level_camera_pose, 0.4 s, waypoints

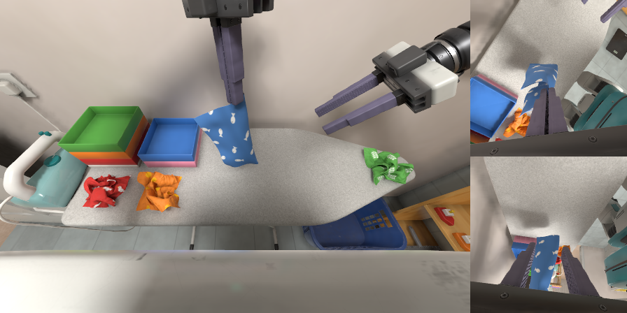R 209 246 278, -70 71 0, 0 0 -100, 48. L 0 181 270, 12 99 -12, 70 -17 -70, 2. Base. Head 0 55. Camera 1344, 0 82 57, 100 0 0
R552561320430571500500500400048 L500545317512599488570483430002 B500500500 E500500

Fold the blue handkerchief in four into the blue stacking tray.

R550563320427569500500501400048 L500545318513598488572482433000
